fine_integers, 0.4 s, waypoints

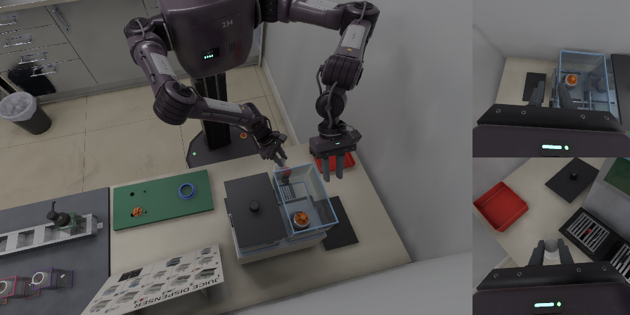R 470 120 117, 47 38 -80, 62 -78 0, 26. L 679 131 388, 61 -10 -78, -16 -99 0, 28. Base. Camera 856 -222 1068, -44 16 -88, 39 92 -2
47001,11969,11725,-26390,-9216,-8834,2643,67884,13102,38757,29111,-2296,10162,2768,0,0,0

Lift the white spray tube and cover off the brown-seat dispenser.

46921,12001,10515,-26378,-9225,-8834,1266,67703,11168,38744,29163,-2273,10053,2768,-1,-1,3
